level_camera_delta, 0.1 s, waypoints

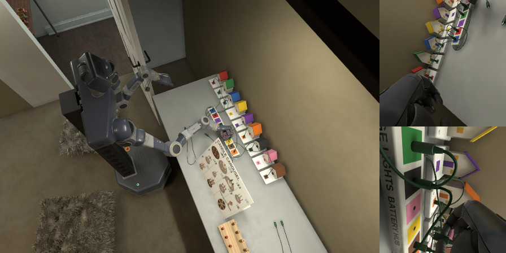R 234 1531 660, 48 53 -69, 82 0 57, 2, tips 18 34 107, 19 56 108, 6 45 64, -10 43 57, -22 41 52. L -212 1416 1042, 5 94 34, -99 0 15, 11, tips 17 -28 106, 18 -65 108, 6 -43 75, -10 -40 66, -22 -39 60. Base. Camera 1607, -3 89 45, 100 3 0

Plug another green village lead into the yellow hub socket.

R500513501502500498498t500504498i501495497m500500500r500500500l500500500 L500500500500500500501t500500500i500500500m500500500r500500499l501500500 B501500500
